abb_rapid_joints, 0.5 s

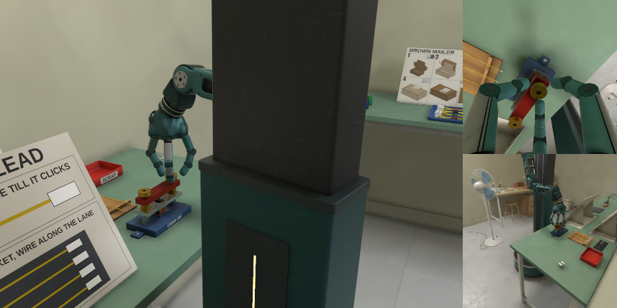R joints -94 11 83 8 -57 168, 41 424 105, 0 -4 -100, 24 -97 4, 42, tips 0 -29 152, 25 15 152, -26 15 152. Torso joints 828. Base. Camera -626 -338 514, 72 61 -34, 65 -76 1
MoveAbsJ [-93.6,11.4,82.9,7.9,-57.4,167.6], vmax, fine, tool0;
g_MoveTo 41.9;
Set_thumb [0.0,-28.7,152.0];
Set_index [25.4,14.7,152.1];
Set_middle [-25.7,14.8,152.1];
Set_torso [827.7];
Set_base [0.0,0.0,0.0];

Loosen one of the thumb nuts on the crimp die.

MoveAbsJ [-93.1,11.0,83.0,10.7,-57.3,162.3], vmax, fine, tool0;
g_MoveTo 12.4;
Set_thumb [0.0,-19.1,150.4];
Set_index [14.3,8.1,149.3];
Set_middle [-14.8,8.4,149.5];
